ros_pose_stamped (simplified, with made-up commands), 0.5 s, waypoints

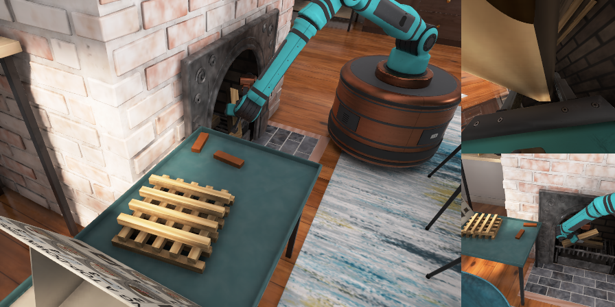R 630 -688 369, -66 -51 -55, 47 -85 22, 57. Base. Camera 1821 -244 1100, -75 -28 -60, -38 93 3
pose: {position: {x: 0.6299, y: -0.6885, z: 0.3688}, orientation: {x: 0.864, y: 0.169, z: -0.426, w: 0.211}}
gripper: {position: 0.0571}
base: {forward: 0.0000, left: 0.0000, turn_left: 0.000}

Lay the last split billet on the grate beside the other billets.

pose: {position: {x: 0.5514, y: -0.8042, z: 0.2780}, orientation: {x: 0.883, y: -0.016, z: -0.447, w: 0.144}}
gripper: {position: 0.0442}
base: {forward: 0.0000, left: 0.0001, turn_left: 0.000}
